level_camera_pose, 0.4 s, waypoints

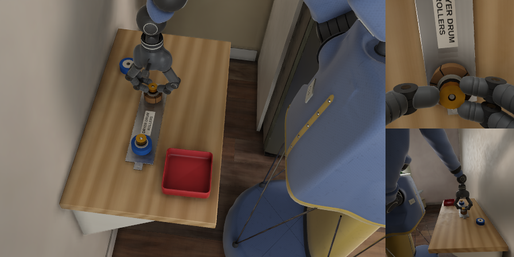R -66 915 803, 0 100 0, -96 0 26, 20, tips 0 -22 158, 15 20 159, -15 20 159. Base. Camera 968, 5 81 58, 100 -6 0
R484729451500600500404500526020t500500500i500500500m500500500 B500500500

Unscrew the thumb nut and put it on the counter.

R484729451500600500404500527034t500493500i500508500m500508500
